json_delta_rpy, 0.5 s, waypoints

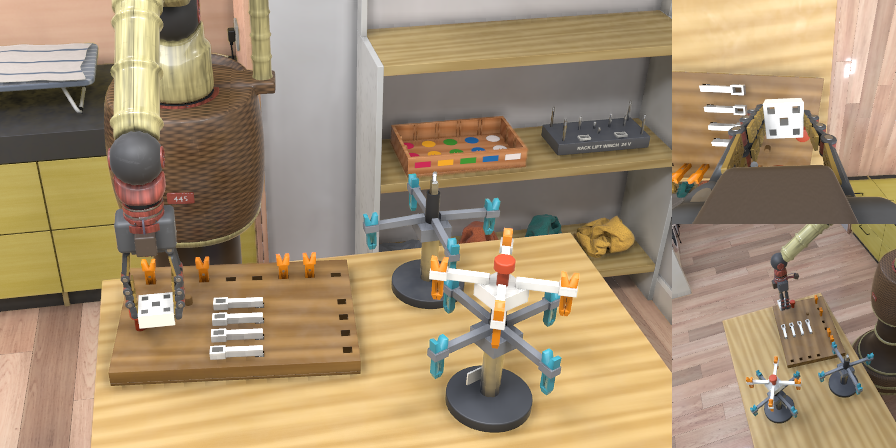R 744 16 125, 1 0 -100, 10 -100 0, 58. Camera 1973 251 1059, -84 5 -54, 6 100 0

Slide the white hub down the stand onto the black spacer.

{"arm": {"position": {"x": -51.5, "y": 170.9, "z": 81.8}, "rotation": {"roll": -0.3, "pitch": 0.3, "yaw": 1.0}, "grip": 0.39}}
